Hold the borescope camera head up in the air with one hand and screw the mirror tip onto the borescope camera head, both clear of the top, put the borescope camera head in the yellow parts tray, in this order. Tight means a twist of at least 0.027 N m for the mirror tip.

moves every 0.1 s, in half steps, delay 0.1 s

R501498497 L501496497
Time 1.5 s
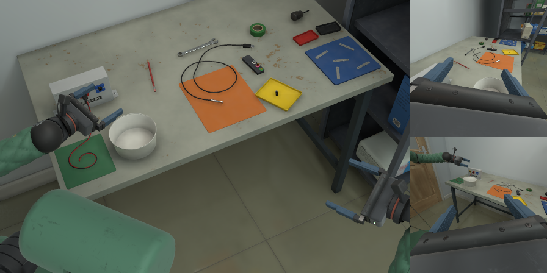C549 R564742423423516561555468577110e571834323 L412750509564515575572522434110e268759406

R501496497 L501492497
R501488497e499490503 L498486496e502488506
R501478497e499478503 L498476496e502478504
R501468497e498468501 L500466496e502466506
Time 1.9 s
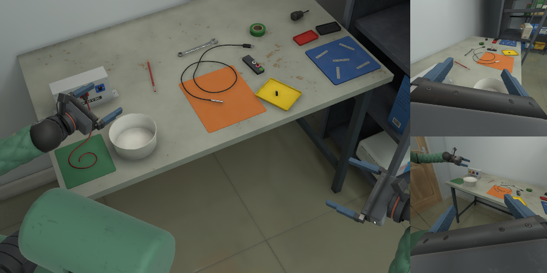C549 R564741423423516561555469577110e571833324 L412748509564515575572522434110e268758406

R501460497e499462503 L501460497e501458508
R501452497e502456506 L501450497e501452508
R501446497e508452508 L501444497e499446509
R501446497e507452506 L500444496e499446509
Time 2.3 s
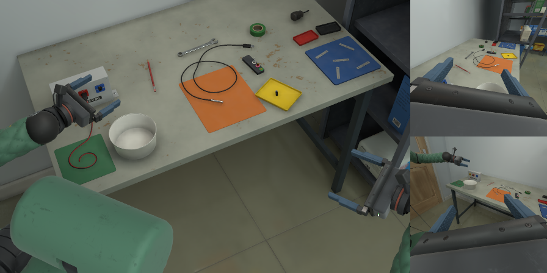C549 R564731423423516561555469577110e571825324 L412739509564515575572522434110e268750406

R502456495e501458502 L500454496e500454506
R500458496e499460503 L498458496e502458506
R501456497e500460504 L499456498e500456506
R501460497e499460503 L501458497e501456508
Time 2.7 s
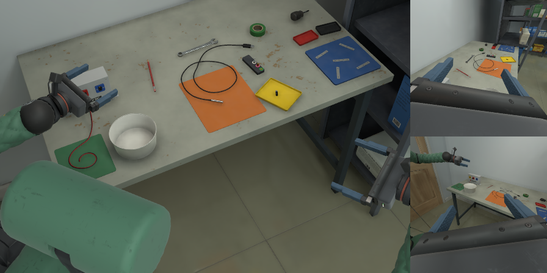C549 R564721423423516561555468577110e572815324 L412729509564515575572522434110e268739406

R501458497e499460503 L501456497e501456508
R501460497e499460503 L500458496e502458506
R501458497e499460503 L500456496e500456506
R501456497e502458504 L500454496e501454508
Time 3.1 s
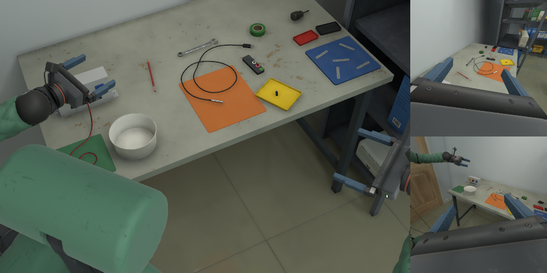C549 R564713423423516561555469577110e572806324 L412720509564515575572522434110e268730407

R503458497e501458502 L500456496e501456508
R503458497e499460503 L500458496e500456506
R500458496e499460503 L501456497e501454508
R500460496e499460503 L499456498e501456508
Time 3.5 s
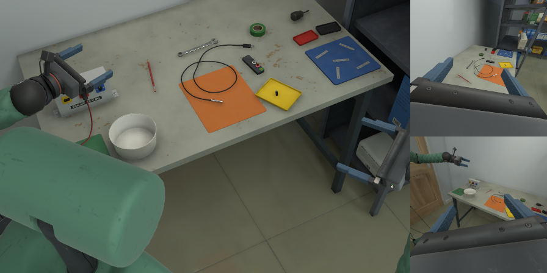C549 R564703423423516561555468577110e572797324 L412711509564515575572522434110e268721406

R501456497e502458504 L498454496e501454508
R501458497e500460504 L500458496e502458506
R501458497e500460504 L500456496e501456508
R501458497e499460503 L501456497e501456508
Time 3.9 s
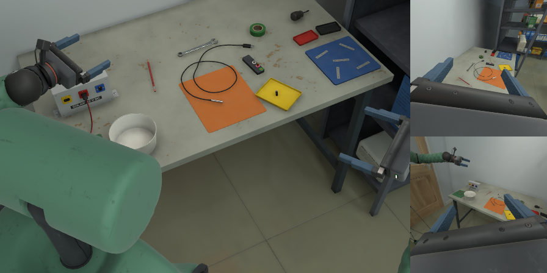C549 R564694423423516561555469577110e572788324 L412702509564515575572522434110e268713406

R500460496e499460503 L501458497e503456507
R500462496e496462502 L500462496e502460506
R503470497e493464499 L500468496e503466503
R503482497e493478499 L500480496e502476506
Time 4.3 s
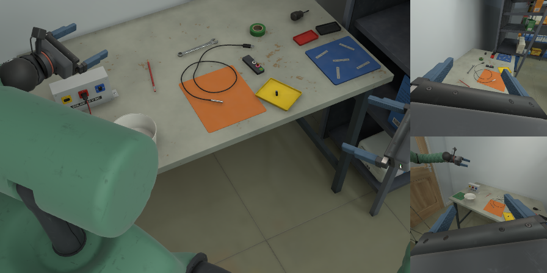C549 R564686423423516561555469577110e572780324 L412694509564515575572522434110e268704406

R501490497e499490503 L498488496e501488508
hold
R501496497 L501494497
hold
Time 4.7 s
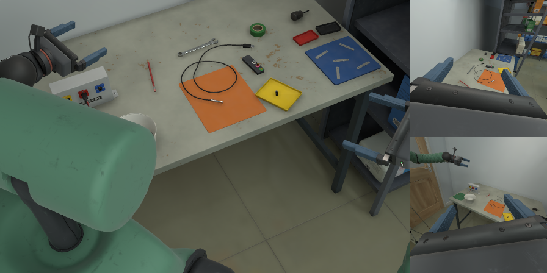C549 R564685423423516561555469577110e571777323 L412693509564515575572522434110e268701406

hold
R499508513496504500500 L500494496471492467500
R497518534493508499500 L498496496441486431500e536598492
R493524546490510498500 L499498498431484418500
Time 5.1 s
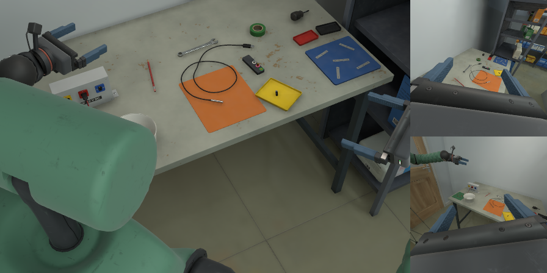C549 R564687426424517563556470577110e571777323 L412692509564515576577499436110e269705405

R492528549488512496500 L501496497433484417500
R492532553486512497500 L502496495431484416500e580640489
R493534555486512497493 L502496495431484418500
R494532554486514497500e499496524 L501496497433484422500e604632494
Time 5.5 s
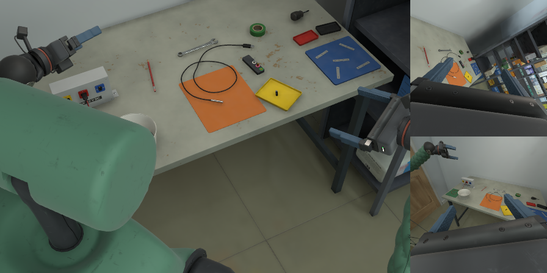C549 R562693438430525566562476575110e572776325 L412692509564515575557425466110e283735401

R493532555486514497488e496496528 L500496496432484420500
R491534556486514497500e498496527 L500496496431484418500
R493534555486514497494e500496526 L501496497432484420500
R494534554486514497500e499494529 L501498497433484422500
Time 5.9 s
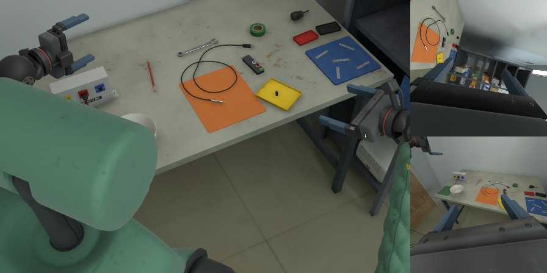C549 R560702451437534570569483570092e571775330 L412692509564515575501402519110e308763398

R493534555486514497495e498494531 L499496498429482419500
R492534553485514495500e499494533 L501496497432482420500
R491534556485514495495 L500496496431482418500
R492532553488512496500 L500496496432484420500
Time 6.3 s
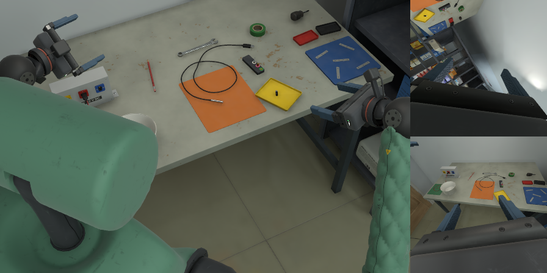C549 R558710464445544571576489565082e571774336 L412693509564515575444442559110e340782398

R492534553488512496495 L499496498431484418500e652534517
R490534554486514497500 L499498498431484418500
R490534554486514497494 L501498497429484419500e658512521
R492536553486514497500 L499496498429484419500
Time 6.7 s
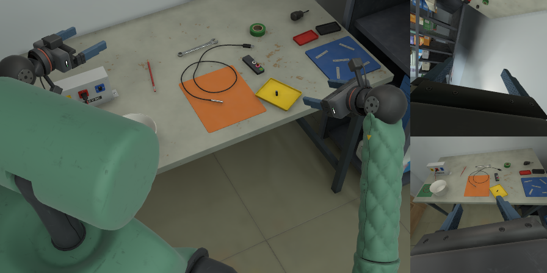C549 R556718477453553571581494558071e570773343 L412693509565515575424520562110e372790401

R492536553486514497495e487494547 L503500501434482424500e648492523
R489534552485514495500e483494548 L522520510448482454500
R490534554485514495495e485490547 L542538524463484485495
R490534554486512497500e487488547 L552550532469484498500
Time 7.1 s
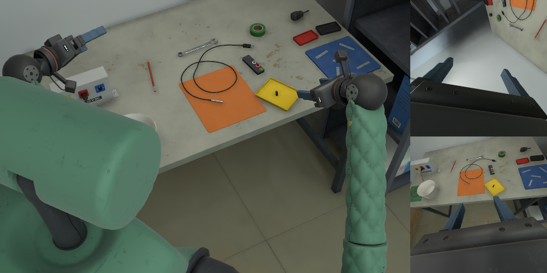C549 R555727489462562569587498550061e568771352 L416696511562520576439573531110e402789404

R489536552486512497495e487490547 L558558534468484500491
R491534551487514495500e484488546 L560556534468484500500
R489536552487514495494e482486546 L561556533466484501491
R491536551486514497500e483486548 L561556531466484501500
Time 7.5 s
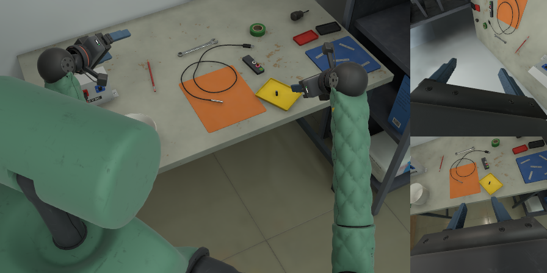C549 R553736502470570565591501541050e565769361 L430709519553539575437578504087e415788404

R492538549486514497495e481486549 L555558529468484500491
R490536550486512497500e480484550 L558558530468484500500
R490536548486512497495 L557556528468484500491
R490536548487514495500 L557556528468484500500e544478516
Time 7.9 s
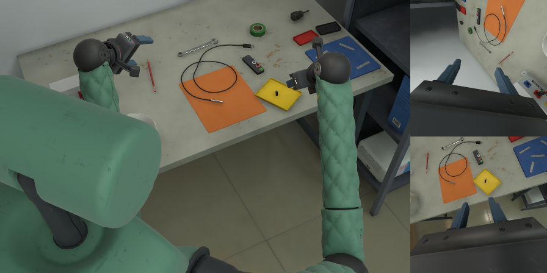C549 R552745514477577559595504532040e561766371 L443722526544558569438575477069e428784405

R492538549487514495495 L555558529467484499491e507486527
R490538550486512497500 L555560527465484499500e504486531
R488538548486512497495e497468549 L553560528468484500491e529478527
R489538546488514496500e521454545 L556560526468484500500e546472522
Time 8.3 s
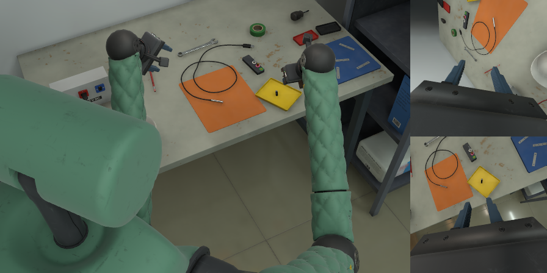C549 R550755525485584552597504522030e557762381 L456736533536574556443565450051e433781409

R494540544488514496500e519452546 L557560522468484500491e539472527
R494542544486512497500e514450550 L559560521468484500500e507480538
R492544542486512497500e505450554 L555562523467484499491e505478543
R492542542488514496500e503448553 L549562523467484499500
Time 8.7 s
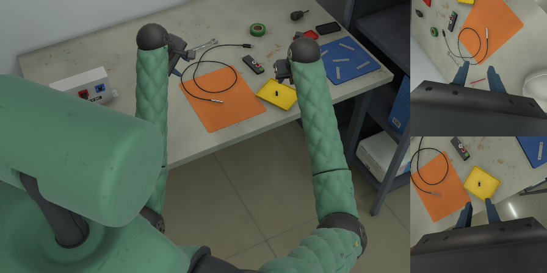C549 R548765536492590544599504512030e561753390 L469751539529587540450550429033e439776414

R491544541486514497497e490448558 L552564520467484499493
R493544535486512497500e479452559 L551566518468484500500
R492544534488510496500e481450558 L549568519468484500500
R496540528490510496500e476456551 L546568516469484498500
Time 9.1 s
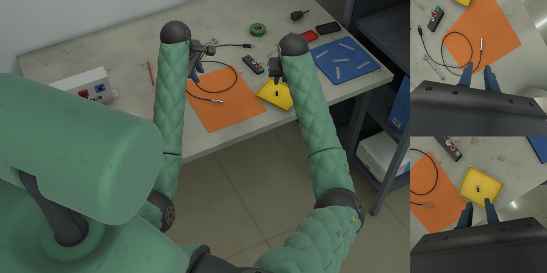C549 R546776545497594534600502502027e560743400 L481766544526595520460529413026e447769420

R497538523490510498500 L544572512467484499500
R494536516493508499500 L535566507470486500500
R495534513493506499500e469470539 L528562504474488500500
R496530510e480468534 L520556500483492501500
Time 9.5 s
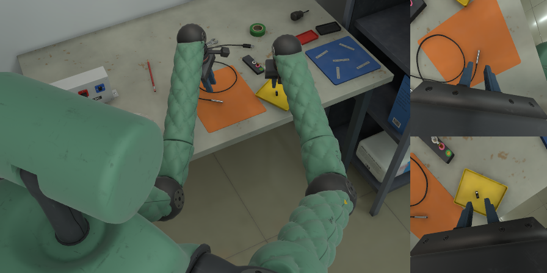C549 R546786550501596527600501494027e556738407 L491783547525597499471506405026e453762426

R498524505e485476526 L511546500491494499500
R502516499 L506528498
hold
hold
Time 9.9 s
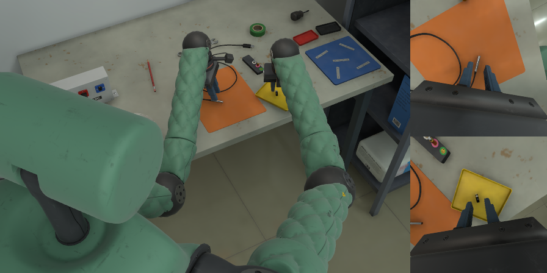C549 R546791552501597526600500494027e555735410 L493792547525597493474500403026e454760428

R497496497
hold
hold
R497494499 L497496499
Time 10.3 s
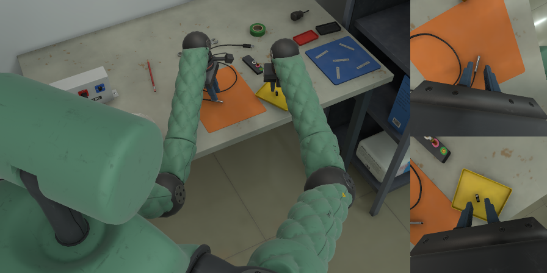C549 R546791552501597526600500494027e555735410 L493792547525597493474500403026e454760428

R497492497 L497494499
hold
hold
hold
R496510502 L499510498
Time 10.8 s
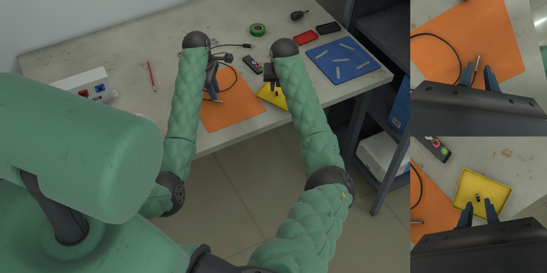C549 R546790551501597526600500494027e555735410 L493791547525597493474500403026e454760428

R495524504 L500524500
R496526502 L500528500501502502500
R498520501 L500522500
R499514498 L501514497
